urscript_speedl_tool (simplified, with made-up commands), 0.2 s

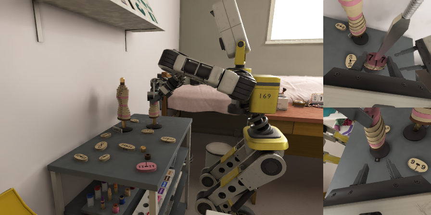R -37 298 1266, 5 71 -71, -100 0 -6, 51. L -43 229 1159, -68 70 20, 28 0 96, 57. Base. Camera 391, 0 23 97, 100 0 0

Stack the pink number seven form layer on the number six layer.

right: speedl(in_tool([-0.004, 0.010, 0.003, -0.03, 0.00, 0.03]), a=5)
right: rq_move(138)
left: speedl(in_tool([-0.009, -0.007, -0.009, -0.01, -0.03, -0.01]), a=5)
left: rq_move(66)
set_base([0.000, 0.000, 0.00])
